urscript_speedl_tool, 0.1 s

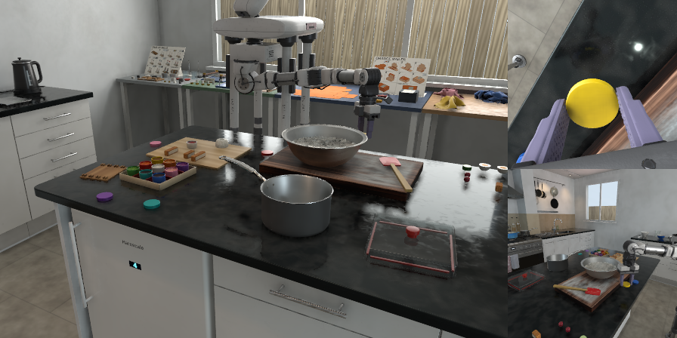R 439 468 1618, 0 100 -1, 33 0 -94, 47. Base. Camera 557, 0 36 93, 100 0 0

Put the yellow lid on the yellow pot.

speedl(in_tool([-0.141, -0.074, -0.179, 0.00, 0.00, 0.00]), a=5)
rq_move(168)
set_base([0.000, 0.000, 0.00])
